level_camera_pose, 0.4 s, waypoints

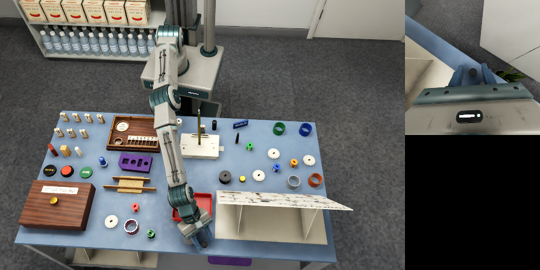R 7 1192 296, 36 79 -50, -81 0 -59, 42. Base. Camera 1234, 0 84 54, 100 0 0
R502798324536579450419500441042 B500500500

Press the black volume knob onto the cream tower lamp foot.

R502804324
